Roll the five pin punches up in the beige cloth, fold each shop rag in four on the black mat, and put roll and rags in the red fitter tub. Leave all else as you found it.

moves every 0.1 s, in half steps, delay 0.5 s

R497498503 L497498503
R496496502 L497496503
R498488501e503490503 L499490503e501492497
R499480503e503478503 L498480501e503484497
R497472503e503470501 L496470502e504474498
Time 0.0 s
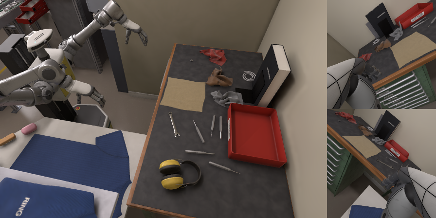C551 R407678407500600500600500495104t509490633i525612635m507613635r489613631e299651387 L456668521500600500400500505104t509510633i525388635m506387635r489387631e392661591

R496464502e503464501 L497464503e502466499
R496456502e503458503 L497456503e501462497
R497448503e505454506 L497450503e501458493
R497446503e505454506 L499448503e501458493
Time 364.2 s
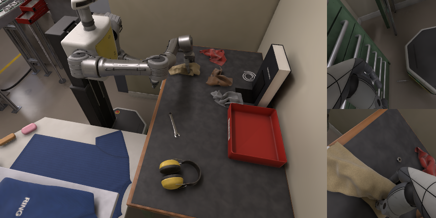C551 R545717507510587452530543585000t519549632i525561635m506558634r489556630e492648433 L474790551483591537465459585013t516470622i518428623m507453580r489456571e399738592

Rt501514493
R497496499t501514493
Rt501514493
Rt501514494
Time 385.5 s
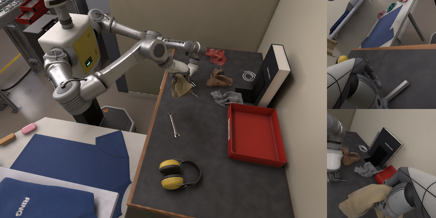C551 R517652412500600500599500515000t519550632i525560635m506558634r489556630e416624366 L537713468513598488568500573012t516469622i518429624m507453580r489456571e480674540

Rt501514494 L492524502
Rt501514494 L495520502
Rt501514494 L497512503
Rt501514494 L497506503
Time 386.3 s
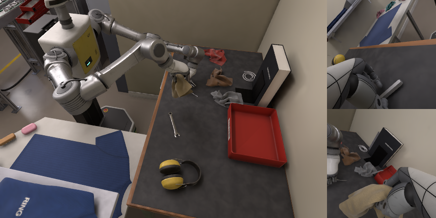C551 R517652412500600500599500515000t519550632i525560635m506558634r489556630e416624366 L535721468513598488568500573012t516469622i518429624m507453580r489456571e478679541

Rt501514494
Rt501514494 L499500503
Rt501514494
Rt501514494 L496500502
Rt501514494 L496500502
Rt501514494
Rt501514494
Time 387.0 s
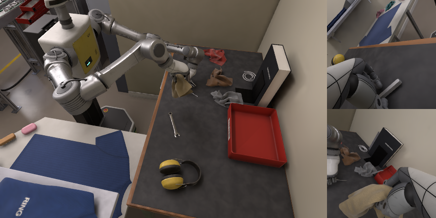C551 R517652412500600500599500515000t519550632i525560635m506558634r489556630e416624366 L536721468513598488568500573012t516469622i518429624m507453580r489456571e478679541

Rt501514494
Rt501514494
Rt501514494
Rt501514494 Lt500498500i500501501
Rt501514494 Lt501495500i501504501
Rt501514494 Lt501495500
Rt501514494 Lt501494500i501505500
Rt501514494 L497500503t501495500i500505500
Rt501514494 Lt500498500i500505500
Rt501514494 Lt500501500i500505500
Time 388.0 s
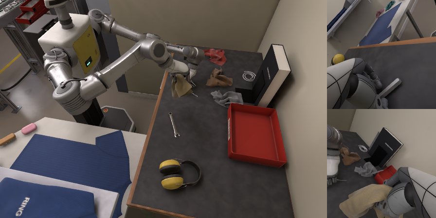C551 R517652412500600500599500515000t519550632i525560635m506558634r489556630e416624366 L536721468513598488568500573010t517468623i518430624m507453580r489456571e478679540

Rt501514494 Li500502500
Rt501514494 Lt500496499i500503499
Rt501514494 Lt501493498i501504498m500500497r500500498
Rt501514494 L497498503t501493498r500500497
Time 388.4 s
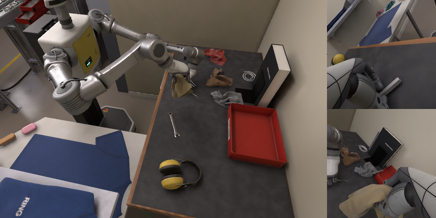C551 R517652412500600500599500515000t519550632i525560635m506558634r489556630e416624366 L536721468513598488568500573002t518462623i519435624m507453580r489456571e478679540

Rt501514494 L497498503i501504498m500500496r500500497
Rt501514494 Lt500495499m500500497r500500497
Rt501514494 Lt500495499m500500497r500500497
Rt501514494 Lt500495499m500500497r500499497
Rt501514494
Rt501514494
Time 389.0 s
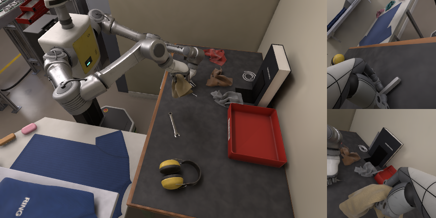C551 R517652412500600500599500515000t519550632i525560635m506558634r489556630e416624366 L536721468513598488568500573000t518461622i519437624m507453577r489456569e478679540

Rt501514494
Rt501514494 L497496503
Rt501514494 L496494502
Rt501514494 L496488502
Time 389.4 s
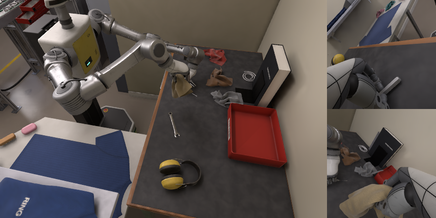C551 R517652412500600500599500515000t519550632i525560635m506558634r489556630e416624366 L536721468513598488568500573000t518461622i519437623m507453573r489456565e478679540

Rt501514494 L496484502500500500500t500494498i500505498m500499499r500500499
Rt501514494 L497482503t500494498m500499498r500499498
Rt501514494 L497482503t500496499i500503499
Rt501514494 L497482503i501504499
Rt501514494 L497482503t500496498i501505498
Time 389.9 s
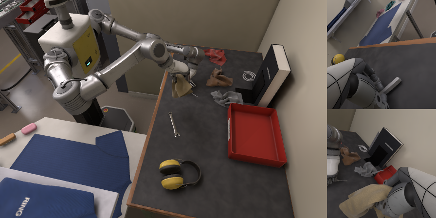C551 R517652412500600500599500515000t519550632i525560635m506558634r489556630e416624366 L536720468513598488568500573000t518460623i519437623m507453573r489455565e478679540

Rt501514494 L497482503501500502500t500495498m500500499
Rt501514494 L496482502t500494497i501506497m500500498r500500499
Rt501514494 L495486502t500493497r500499498
Rt501514494 L495488504t500492497i501507497m500499498
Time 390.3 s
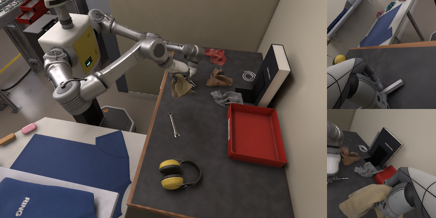C551 R517652412500600500599500515000t519550632i525560635m506558634r489556630e416624366 L536717468513598488568500573000t518460623i519437624m507452571r489454563e479677541

Rt501514494 L497492503t500492497
Rt501514494 Lt500492497i501508497r500500499
Rt501514494 Lt500492497
Rt501514494
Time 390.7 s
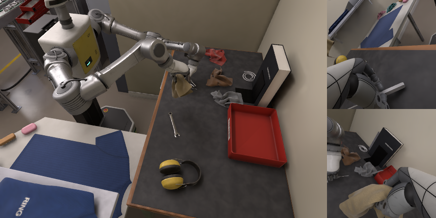C551 R517652412500600500599500515000t519550632i525560635m506558634r489556630e416624366 L535714468512599489568500573000t518460622i519438624m507452569r489454562e479676540

Rt501514494 Lt500492496
Rt501514494 Lt500492496
Rt501514494 Lt500492496
Rt501514494 Lt500492497
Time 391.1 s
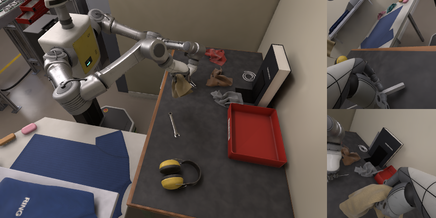C551 R517652412500600500599500515000t519550632i525560635m506558634r489556630e416624366 L536713468512599489568500573000t518460623i519438624m507451568r489454561e480675540

Rt501514494 Lt500492497m500500499
Rt501514494 Lt500492497
Rt501514494 L497498503500498500500t500492497
Rt501514494 L494498507500494500500t500492497
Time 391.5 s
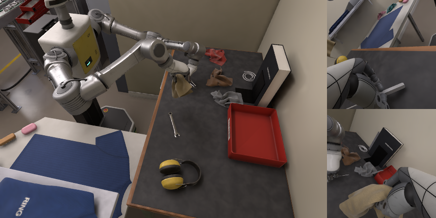C551 R517652412500600500599500515000t519550632i525560635m506558634r489556630e416624366 L536713468512599489568500573000t518460622i519438624m507451568r489454560e480675540

Rt501514494 L493496510500490500500t500492496
Rt501514494 L491498513500486500500t500492496
Rt501514494 L490498516501482502500t500492496
Rt501514494 L489498520499476503500t500492497
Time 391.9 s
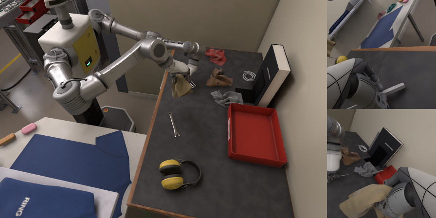C551 R517652412500600500599500515000t519550632i525560635m506558634r489556630e416624366 L536713468512599489568500574000t518460623i519438624m507451567r489454560e480676540

Rt501514494 L487498524499472503500t500491497
Rt501514494 L485500525501470502500t500491497
Rt501514494 L487500524502470504500t500491497
Rt501514494 L487500524502470504500t500492496
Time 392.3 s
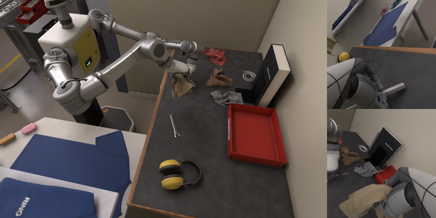C551 R517652412500600500599500515000t519550632i525560635m506558634r489556630e416624366 L534713470513599491559500580000t518460622i519438624m507451567r489454560e479680546

Rt501514494 L487498526501470502500t500492496
Rt501514494 L487498526501470502500t500492496
Rt501514494 L487500526499468503500t500492497
Rt501514494 L489500525499468503500t500492497
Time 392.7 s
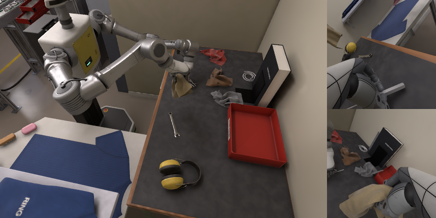C551 R517652412500600500599500515000t519550632i525560635m506558634r489556630e416624366 L532714475513599494540500592000t518460623i519438624m507451567r489454560e476689554

Rt501514494 L489500525500470504500t500492497
Rt501514494 L489498525500470504500t500492497
Rt501514494 L489498525501470502500t500492497
Rt501514494 L490498527501470502500t500492497
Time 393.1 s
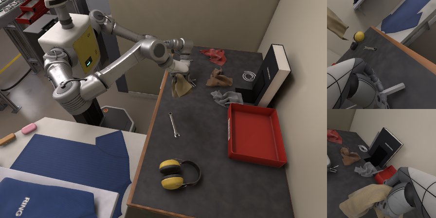C551 R517652412500600500599500515000t519550632i525560635m506558634r489556630e416624366 L530714480512599498517500598000t518460623i519438624m507451567r489454560e473695562

Rt501514494 L490498527499470503500t500492496
Rt501514494 L490498527499470503500t500492496
Rt501514494 L490498527501470502500t500492497
Rt501514494 L490500527501470502500t500492497
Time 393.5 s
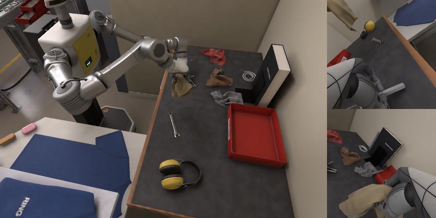C551 R517652412500600500599500515000t519550632i525560635m506558634r489556630e416624366 L528714485510600500494500600000t518460623i519438624m507451567r489454560e469701567

Rt501514494 L489500525499470503500t500492497
Rt501514494 L489500525499470503500t500492497
Rt501514494 L488498523501470502500t500492497
Rt501514494 L488498523501470502500t500492497
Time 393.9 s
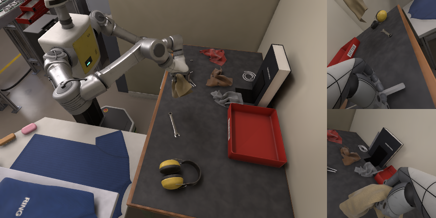C551 R517652412500600500599500515000t519550632i525560635m506558634r489556630e416624366 L526714491508600502471501596000t518460622i519438624m507451567r489454560e466705571

Rt501514494 L490500522499470503500t500491496
Rt501514494 L490500522499470503500t500491496
Rt501514494 L489500520499470503500t500492496
Rt501514494 L489500520498470501500t500492497
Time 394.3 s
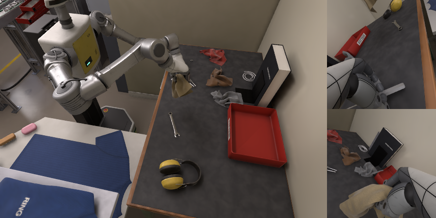C551 R517652412500600500599500515000t519550632i525560635m506558634r489556630e416624366 L524714496505600503450500587000t518460623i519438624m507451567r489454560e462709574

Rt501514494 L489500520498468501500t500492497
Rt501514494 L489500520499468503500t500492497
Rt501514494 L490502518499470503500t500492497
Rt501514494 L492502517498470501500t500492497
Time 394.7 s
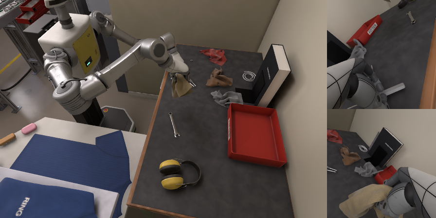C551 R517652412500600500599500515000t519550632i525560635m506558634r489556630e416624366 L522715501502600502431500573000t518460623i519438624m507451567r489454560e459713575

Rt501514494 L491502515498470501500t500492497
Rt501514494 L490506516501476502500t500492497
Rt501514494 L492510517501482502500t500492496
Rt501514494 L495514513t500492496
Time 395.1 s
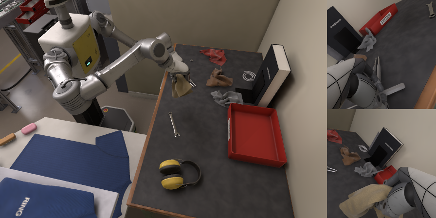C551 R517652412500600500599500515000t519550632i525560635m506558634r489556630e416624366 L520715505501600501416500554000t518460623i519438624m507451567r489454560e455717574

Rt501514494 L498516510t499492496
Rt501514494 L498516505t499492497
Rt501514494 L499512503t499491497
Rt501514494 Lt499491497
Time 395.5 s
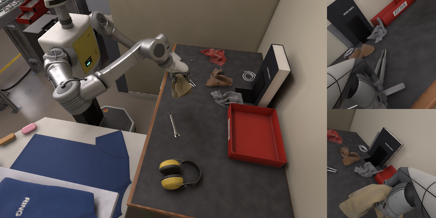C551 R517652412500600500599500515000t519550632i525560635m506558634r489556630e416624366 L519717508500600500407500538000t518460623i519438624m507451567r489454560e453720573

Rt501514494 Lt499491497
Rt501514494 Lt499491496
Rt501514494 Lt499491496
Rt501514494 Lt499491496
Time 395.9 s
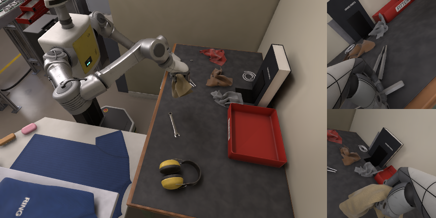C551 R517652412500600500599500515000t519550632i525560635m506558634r489556630e416624366 L519721509499600500407499537000t518460623i519438624m507451567r489454560e451721574

Rt501514494 Lt499491496
Rt501514494 Lt499491497
Rt501514494 L500498500t499491497
Rt501514494 Lt499491497
